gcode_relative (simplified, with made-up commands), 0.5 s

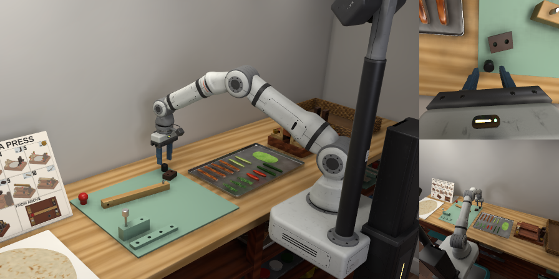R 732 164 59, -1 0 -100, -18 98 0, 46. Base. Camera -612 1223 890, 66 -64 -40, -69 -73 4

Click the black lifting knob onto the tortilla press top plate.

G91 G1 X0.8 Y-0.2 Z-26.8 A0.0 B0.0 C0.5 S46.5
